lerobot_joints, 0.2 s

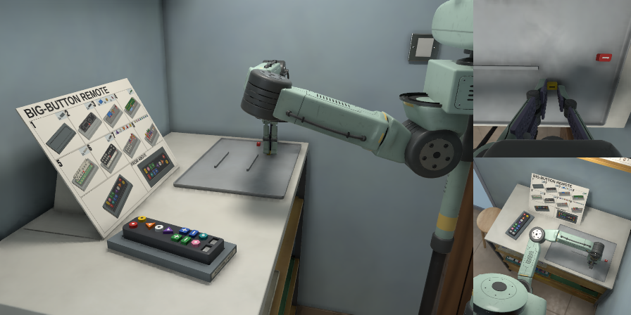R joints -11 106 87 101 -107 -90 -89, 605 -326 30, 0 1 -100, -2 -100 -1, 18. Torso joints 597. Camera 444 846 419, 22 -92 -34, -97 -23 0
{"j1.pos": -11.3, "j2.pos": 106.4, "j3.pos": 87.4, "j4.pos": 100.9, "j5.pos": -106.7, "j6.pos": -89.7, "j7.pos": -88.6, "grip.pos": 15, "t1.pos": 597.2}

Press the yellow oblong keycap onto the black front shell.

{"j1.pos": -11.3, "j2.pos": 106.5, "j3.pos": 87.3, "j4.pos": 100.9, "j5.pos": -106.7, "j6.pos": -89.8, "j7.pos": -88.6, "grip.pos": 9, "t1.pos": 597.3}
